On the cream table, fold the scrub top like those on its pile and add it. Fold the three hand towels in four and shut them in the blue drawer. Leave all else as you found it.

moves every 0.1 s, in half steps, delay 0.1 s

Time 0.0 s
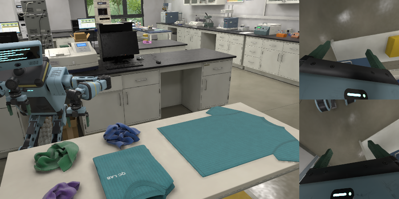C522 R284665602500600500600500499110e209627588 L380682591500600499600500498110e415631660

hold
R500496500 L500496500
R500488500e501492502 L500488500e500486500
R500478500e502482504 L500476500e499470503
R501466502e500470506 L500466500e499454503
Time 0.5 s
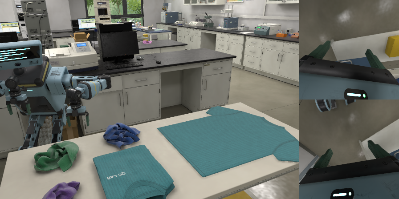C522 R284663602500600500600500499110e210626588 L380680591500600499600500498110e415630660

R500458500e500462506 L500458500e499446503
R500450500e500458506 L500450500500500500500e499444503
R500456500498500501500e500462506 L500456500e499450503
R500458500e500462506 L500458500e499448503
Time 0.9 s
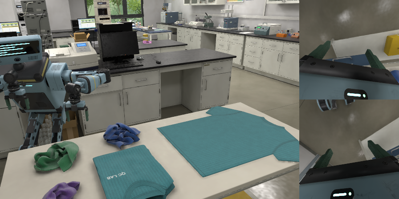C522 R284653602500600500600500498110e210618590 L380671591500600499600500498110e415619661

R500460500500500500500e499460507 L500460500500500500500e498444501
R500458500e496458506 L500458500e498440501
R500456500e499454507 L500456500e496436502
R500462500e498460505 L500462500e498442501
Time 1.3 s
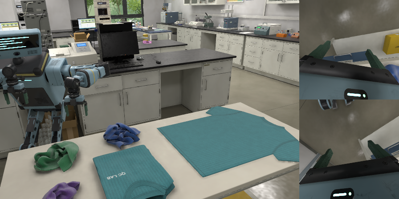C522 R284644603500600500600500499110e210609591 L380662591501600499600499498110e414607661

R500460500e499460507 L500460500e496444502
R500460500e499460507 L499460498e496446502
R500466500e498466505 L500466500e498450501
R500460500e499460507 L500462500498500501500e497446503
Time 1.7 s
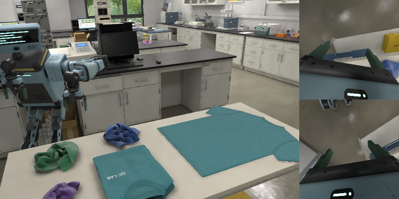C522 R284635603500600500600500498110e209600592 L380653591501600499600499498110e414594661

R500456500e499454507 L502456499e494436502
R500462500e499458507 L500458500e496440500
R500460500498500501500e498458510 L500460500e496440500
R500454500e498450512 L500456500e493432499
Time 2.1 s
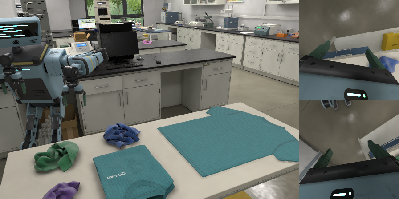C522 R284627603500600499600500498110e209592594 L380644591500600498600500498110e413582662

R500456500e496450512 L501456502e491428499
R500460500e495454513 L501460502e490430498
R500466500502500499500e495456513 L500466500e490432496
R500474500e493462514 L500474500502500499500e491438493
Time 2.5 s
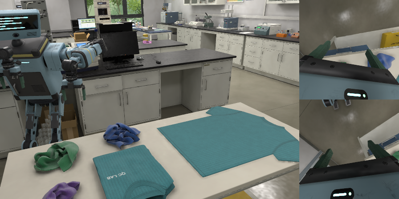C522 R284617603499600499600501499110e209581597 L380635591500600498600500498110e411567661

R499486498e495476513 L500486500e492452490
R499496498502500499500 L500496500e495476493
R500504500 L501504502503500501500
hold
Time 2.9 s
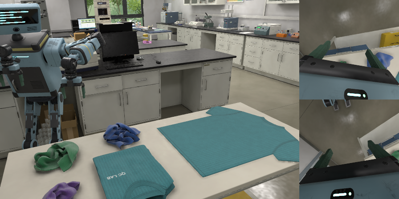C522 R283615602500600501600500499110e208575599 L380633591501600499600499498110e409556660

hold
hold
hold
B500501500
B500503501
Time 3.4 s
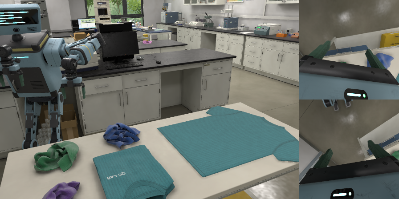C522 R284615602500600500600500499110e208576599 L380633591500600500600500498110e409556659

B501505502
B501507503
B501510503
B501512504
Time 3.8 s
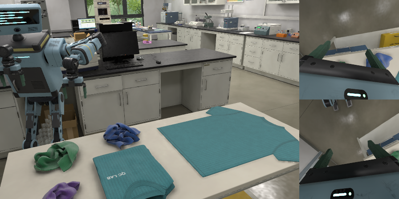C522 R286615602500600500600500499110e210576599 L383633591500600500600500499110e411556660

B502514505
B502516506
B502518506
B502520507
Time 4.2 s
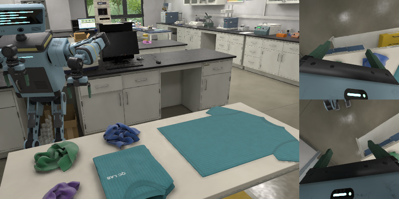C522 R293615602500600500600500501110e218576597 L390633592500600500600500500110e418556661

B503521507
B503523508
B503526509
L500500500 B503528510
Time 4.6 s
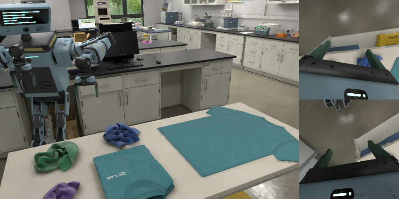C522 R304615601500600500600500503110e229576595 L401632594500600500600500502110e428557663

B503529510
B503530510
B504532511
B504533511
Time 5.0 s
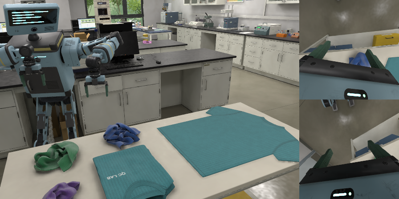C522 R320615601500600500600500506110e244576592 L417633596500600500600500505110e441556667

B504534512
B504535512
B504537513
B504538513
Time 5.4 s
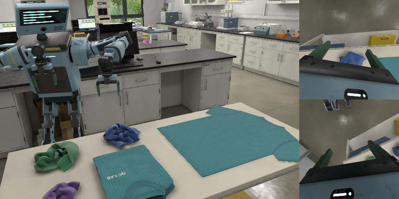C522 R338615601500600500600500509110e263576589 L435633600500600500600500509110e457556671

B504538513
B504538513
B504539514
B504540514
